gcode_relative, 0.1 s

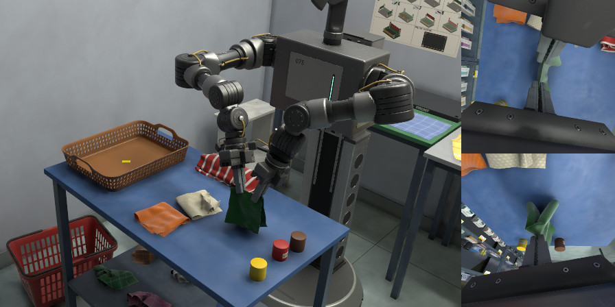R 560 75 130, 21 44 -87, -97 1 -23, 3. L 560 136 130, 22 -26 -94, -97 0 -23, 4. Base. Camera 1591 918 947, -67 -58 -47, -68 73 7

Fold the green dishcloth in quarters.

T1 G91 G1 X5.4 Y-2.4 Z4.1 A-0.1 B-3.0 C0.0 S5.2
T2 G91 G1 X6.6 Y-2.6 Z3.1 A-0.1 B-2.9 C0.0 S0.0
